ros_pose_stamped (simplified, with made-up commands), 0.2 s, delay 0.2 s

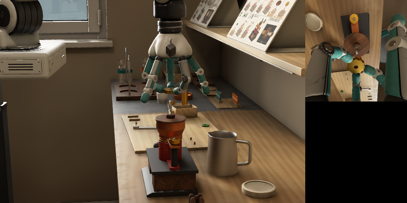R 517 -347 232, 1 -1 -100, -57 82 -2, 33, tips 0 -25 132, 100 -32 140, 14 20 133, -14 20 132, -89 -29 145. Base. Camera 471 -1559 488, 0 97 -22, 100 0 -1
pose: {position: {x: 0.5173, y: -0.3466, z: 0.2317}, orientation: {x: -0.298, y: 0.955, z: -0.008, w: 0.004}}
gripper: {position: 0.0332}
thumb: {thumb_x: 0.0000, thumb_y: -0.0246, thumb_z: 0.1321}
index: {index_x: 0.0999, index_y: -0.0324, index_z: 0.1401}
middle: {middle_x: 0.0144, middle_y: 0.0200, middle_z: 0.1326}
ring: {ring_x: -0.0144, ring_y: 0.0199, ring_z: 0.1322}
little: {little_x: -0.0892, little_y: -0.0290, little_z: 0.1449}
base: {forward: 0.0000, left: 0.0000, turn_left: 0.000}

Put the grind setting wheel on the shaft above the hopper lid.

pose: {position: {x: 0.5161, y: -0.3645, z: 0.2250}, orientation: {x: -0.327, y: 0.945, z: -0.007, w: 0.004}}
gripper: {position: 0.0184}
thumb: {thumb_x: 0.0000, thumb_y: -0.0213, thumb_z: 0.1302}
index: {index_x: 0.1005, index_y: -0.0325, index_z: 0.1397}
middle: {middle_x: 0.0117, middle_y: 0.0161, middle_z: 0.1304}
ring: {ring_x: -0.0125, ring_y: 0.0170, ring_z: 0.1303}
little: {little_x: -0.0893, little_y: -0.0290, little_z: 0.1448}
base: {forward: 0.0001, left: -0.0001, turn_left: 0.000}
